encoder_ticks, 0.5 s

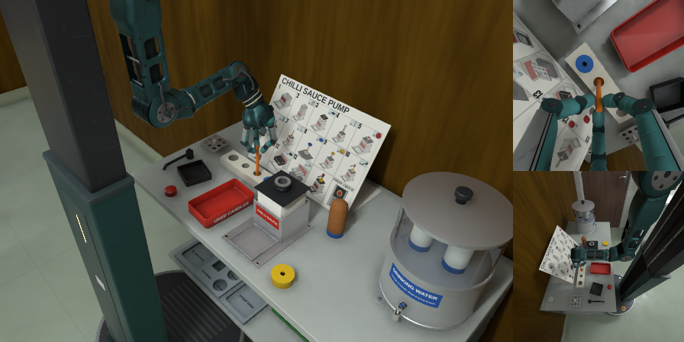R joints -2 -6 102 -37 -80 -111, 372 -55 130, 0 1 -100, -41 91 0, 14, tips 0 -16 151, 13 7 150, -13 7 150. Torso joints 839. Base. Camera -382 -836 907, 54 56 -62, 72 -69 1
2027,1978,3206,1629,1137,787,14,0,-16,151,13,7,150,-13,7,150,839,0,0,2048

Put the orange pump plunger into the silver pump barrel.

2028,1978,3206,1629,1137,788,10,0,-12,153,11,6,153,-10,6,153,839,0,0,2048
